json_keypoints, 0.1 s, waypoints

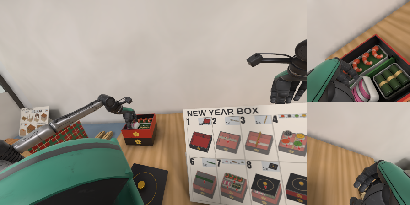R 657 134 237, 7 2 -100, 95 31 8, 18, tips 15 30 124, 20 63 125, 3 63 126, -13 63 122, -28 66 110. L 269 602 111, 4 -17 -99, -74 -67 8, 37, tips 17 -11 125, 15 -80 125, 6 -45 62, -10 -42 56, -22 -42 51. Base. Head 57 17. Camera 141 78 449, 45 80 -39, 83 -54 -16
{"right": {"points": [648.3, 131.7, 357.0, 639.1, 128.5, 235.9, 675.2, 140.4, 238.8], "thumb": [14.9, 30.0, 124.3], "index": [20.4, 63.5, 124.9], "middle": [3.4, 62.8, 125.7], "ring": [-13.0, 63.4, 121.7], "little": [-27.7, 65.9, 109.6]}, "left": {"points": [264.8, 622.3, 228.9, 248.4, 583.5, 113.0, 290.2, 621.4, 108.3], "thumb": [16.7, -10.8, 124.6], "index": [14.9, -79.6, 125.4], "middle": [6.1, -45.3, 62.4], "ring": [-9.9, -41.8, 56.1], "little": [-22.0, -42.1, 50.6]}, "base": [0.0, 0.0, 0.000], "head": [1.001, 0.301]}

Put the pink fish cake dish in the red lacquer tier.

{"right": {"points": [648.5, 132.1, 357.0, 639.1, 129.0, 235.9, 675.0, 141.0, 238.7], "thumb": [14.9, 29.8, 123.5], "middle": [3.4, 62.4, 124.8], "little": [-27.6, 66.0, 109.6]}, "left": {"points": [264.8, 623.5, 228.6, 247.5, 583.9, 112.8, 291.0, 623.3, 107.9], "thumb": [16.8, -8.8, 124.6], "index": [14.9, -81.6, 125.4], "middle": [6.1, -44.6, 63.2], "ring": [-10.1, -41.3, 56.0], "little": [-21.3, -41.2, 51.3]}, "base": [0.1, -0.1, -0.001], "head": [1.000, 0.301]}
